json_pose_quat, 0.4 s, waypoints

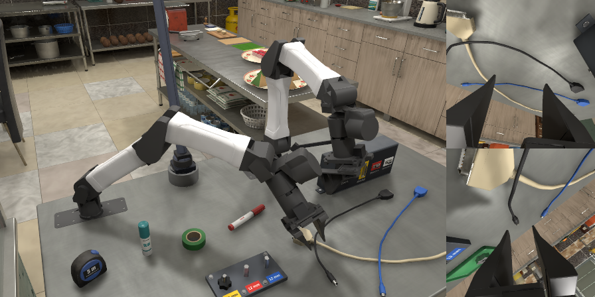R 462 185 63, 63 31 -71, 7 89 45, 36. L 341 326 113, 29 15 -94, -49 87 -1, 75. Camera 942 -262 679, -79 34 -50, 39 92 0
{"right": {"position": [0.462, 0.185, 0.063], "rotation": [0.319, 0.109, 0.919, 0.206], "gripper": 0.036}, "left": {"position": [0.341, 0.326, 0.113], "rotation": [0.164, -0.250, 0.954, 0.037], "gripper": 0.075}}

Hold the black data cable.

{"right": {"position": [0.463, 0.186, 0.059], "rotation": [0.320, 0.102, 0.920, 0.203], "gripper": 0.030}}
